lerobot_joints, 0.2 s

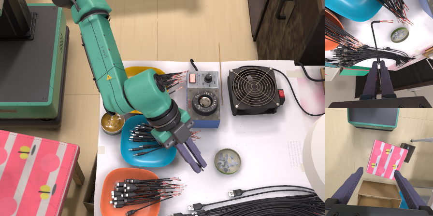R joints 115 6 -87 85 114 -97 82, 420 73 123, 0 0 -100, 0 100 0, 80. L joints -51 134 17 49 110 -46 36, 581 644 116, 44 50 -75, -68 73 9, 7. Torso joints 327. Camera 925 549 1100, -44 1 -90, 1 100 1
{"right_j1.pos": 114.9, "right_j2.pos": 5.7, "right_j3.pos": -86.8, "right_j4.pos": 85.5, "right_j5.pos": 114.5, "right_j6.pos": -97.2, "right_j7.pos": 82.0, "right_grip.pos": 100, "left_j1.pos": -51.0, "left_j2.pos": 134.3, "left_j3.pos": 17.3, "left_j4.pos": 49.0, "left_j5.pos": 110.0, "left_j6.pos": -46.0, "left_j7.pos": 35.8, "left_grip.pos": 8, "t1.pos": 326.8}

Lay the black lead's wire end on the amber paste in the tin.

{"right_j1.pos": 115.0, "right_j2.pos": 5.8, "right_j3.pos": -86.8, "right_j4.pos": 85.6, "right_j5.pos": 114.5, "right_j6.pos": -97.2, "right_j7.pos": 82.0, "right_grip.pos": 100, "left_j1.pos": -46.7, "left_j2.pos": 133.1, "left_j3.pos": 15.7, "left_j4.pos": 54.5, "left_j5.pos": 109.1, "left_j6.pos": -45.9, "left_j7.pos": 36.4, "left_grip.pos": 9, "t1.pos": 326.8}
